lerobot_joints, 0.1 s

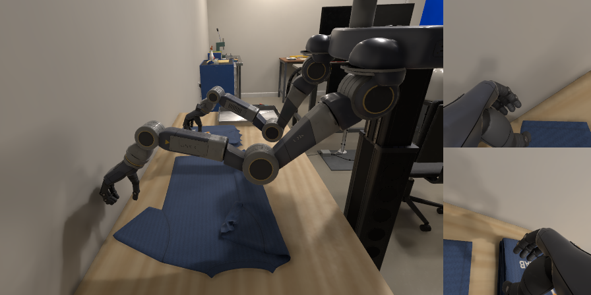R joints 15 34 1 81 -7 -73 9, 606 -359 110, 8 -4 -100, 91 -42 9, 50, tips 15 14 125, 21 79 125, 4 79 125, -12 80 122, -28 82 109. L joints 2 58 -9 44 3 -64 7, 730 190 116, 1 0 -100, -100 -4 -1, 44, tips 15 -17 125, 21 -76 125, 4 -76 126, -13 -77 121, -28 -79 109. Torso joints 622. Base. Camera 383 824 570, 6 -91 -42, -100 -5 -3
{"right_j1.pos": 14.5, "right_j2.pos": 33.5, "right_j3.pos": 0.8, "right_j4.pos": 81.5, "right_j5.pos": -7.0, "right_j6.pos": -73.1, "right_j7.pos": 8.7, "right_grip.pos": 52, "right_thumb_x.pos": 15.2, "right_thumb_y.pos": 14.2, "right_thumb_z.pos": 124.6, "right_index_x.pos": 21.1, "right_index_y.pos": 79.0, "right_index_z.pos": 125.3, "right_middle_x.pos": 3.8, "right_middle_y.pos": 79.2, "right_middle_z.pos": 125.4, "right_ring_x.pos": -12.3, "right_ring_y.pos": 80.4, "right_ring_z.pos": 122.1, "right_little_x.pos": -27.6, "right_little_y.pos": 81.7, "right_little_z.pos": 109.4, "left_j1.pos": 2.2, "left_j2.pos": 57.9, "left_j3.pos": -8.7, "left_j4.pos": 43.5, "left_j5.pos": 3.3, "left_j6.pos": -63.7, "left_j7.pos": 6.7, "left_grip.pos": 46, "left_thumb_x.pos": 15.2, "left_thumb_y.pos": -17.3, "left_thumb_z.pos": 124.9, "left_index_x.pos": 20.7, "left_index_y.pos": -75.9, "left_index_z.pos": 125.4, "left_middle_x.pos": 4.3, "left_middle_y.pos": -76.3, "left_middle_z.pos": 125.5, "left_ring_x.pos": -12.7, "left_ring_y.pos": -76.8, "left_ring_z.pos": 121.3, "left_little_x.pos": -27.9, "left_little_y.pos": -78.5, "left_little_z.pos": 109.1, "t1.pos": 622.2, "forward.pos": 0.0, "left.pos": 0.0, "turn_left.pos": 0.0}

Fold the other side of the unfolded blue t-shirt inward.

{"right_j1.pos": 14.4, "right_j2.pos": 34.0, "right_j3.pos": 0.5, "right_j4.pos": 79.8, "right_j5.pos": -5.0, "right_j6.pos": -72.4, "right_j7.pos": 6.4, "right_grip.pos": 50, "right_thumb_x.pos": 15.2, "right_thumb_y.pos": 16.2, "right_thumb_z.pos": 124.6, "right_index_x.pos": 21.1, "right_index_y.pos": 77.0, "right_index_z.pos": 125.3, "right_middle_x.pos": 3.8, "right_middle_y.pos": 77.2, "right_middle_z.pos": 125.4, "right_ring_x.pos": -12.3, "right_ring_y.pos": 78.4, "right_ring_z.pos": 122.1, "right_little_x.pos": -28.1, "right_little_y.pos": 81.1, "right_little_z.pos": 109.6, "left_j1.pos": 2.5, "left_j2.pos": 57.4, "left_j3.pos": -8.6, "left_j4.pos": 43.1, "left_j5.pos": 3.1, "left_j6.pos": -62.8, "left_j7.pos": 6.9, "left_grip.pos": 44, "left_thumb_x.pos": 15.2, "left_thumb_y.pos": -18.3, "left_thumb_z.pos": 124.9, "left_index_x.pos": 20.9, "left_index_y.pos": -75.6, "left_index_z.pos": 125.5, "left_middle_x.pos": 4.3, "left_middle_y.pos": -75.3, "left_middle_z.pos": 125.5, "left_ring_x.pos": -12.7, "left_ring_y.pos": -75.8, "left_ring_z.pos": 121.3, "left_little_x.pos": -27.9, "left_little_y.pos": -77.5, "left_little_z.pos": 109.1, "t1.pos": 622.1, "forward.pos": -0.1, "left.pos": 0.0, "turn_left.pos": 0.0}
